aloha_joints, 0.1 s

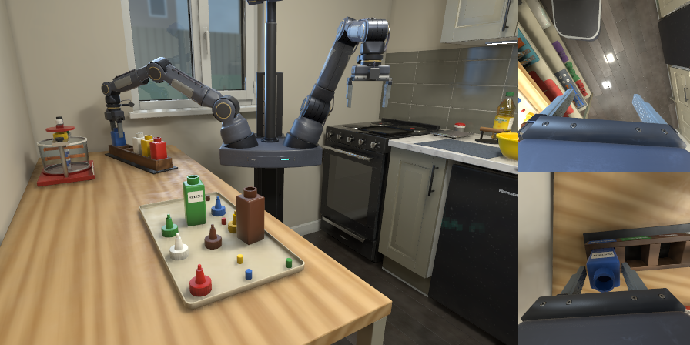R joints 97 40 -19 48 20 74 -69, -77 -774 110, 0 0 -100, 68 73 0, 66. L joints 0 10 -1 86 -20 84 1, 430 307 306, 0 0 -100, 0 100 0, 110. Torso joints 581. Base. Camera 1509 -52 395, -96 0 -29, 0 100 0
[0.006, 0.179, -0.013, 1.507, -0.350, 1.458, 0.022, 1.00, 1.693, 0.705, -0.329, 0.841, 0.341, 1.298, -1.203, 0.60, 0.581, 0.000, 0.000, 0.000]

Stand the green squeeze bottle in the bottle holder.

[0.006, 0.179, -0.013, 1.507, -0.350, 1.457, 0.022, 1.00, 1.699, 0.666, -0.333, 0.798, 0.332, 1.377, -1.195, 0.60, 0.581, 0.000, 0.000, 0.000]
